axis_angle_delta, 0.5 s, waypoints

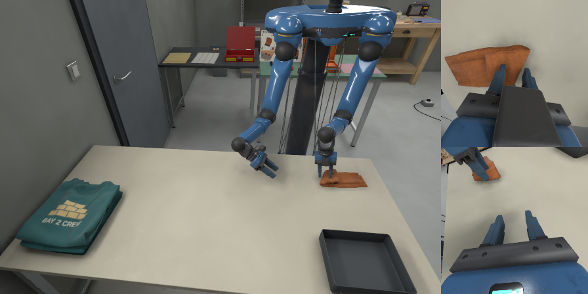R 553 -269 56, 26 81 -53, 95 -30 0, 45. L 534 -12 34, 18 16 -97, -28 -94 -21, 38. Base. Camera 1444 -433 907, -78 -9 -62, -9 100 -3

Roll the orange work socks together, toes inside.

right position: 0.0 0.0 0.0
left position: 0.0 0.2 -1.0; rotation: -0.85 -0.13 -0.50 0.1; gripper: 3.5
